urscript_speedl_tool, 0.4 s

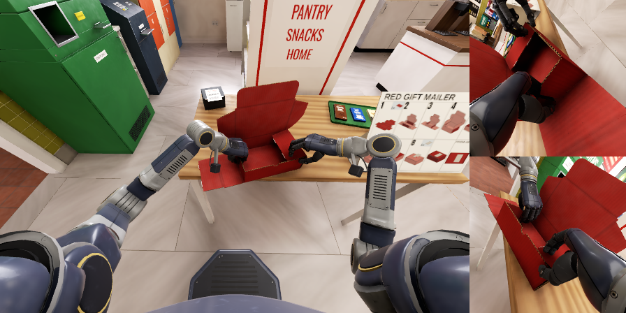R 237 467 360, -32 93 16, -76 -36 54, 29, tips 16 29 123, 23 72 124, 7 74 124, -9 40 62, -21 40 56. L 12 527 388, -1 98 21, -99 3 -16, 0, tips 14 -39 124, 20 -52 124, 4 -51 125, -13 -51 121, -28 -51 109. Base. Head 0 52. Camera 1345, 0 79 62, 100 0 0

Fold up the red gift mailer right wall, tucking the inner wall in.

speedl(in_tool([-0.002, -0.004, 0.007, 0.21, -0.06, 0.06]), a=5) # right
rq_move(166) # right
set_thumb([-0.001, -0.016, 0.004]) # right
set_index([0.002, 0.003, 0.002]) # right
set_middle([0.000, 0.004, 0.004]) # right
set_ring([-0.002, 0.000, 0.003]) # right
set_little([0.000, 0.000, 0.001]) # right
speedl(in_tool([0.000, 0.000, 0.000, 0.00, 0.00, 0.00]), a=5) # left
rq_move(255) # left
set_thumb([0.000, 0.000, 0.000]) # left
set_index([0.000, 0.000, 0.000]) # left
set_middle([0.000, 0.000, 0.000]) # left
set_ring([0.000, 0.000, 0.000]) # left
set_little([0.000, 0.000, 0.000]) # left
set_base([0.000, 0.000, 0.000])
set_head([0.00, 0.00])
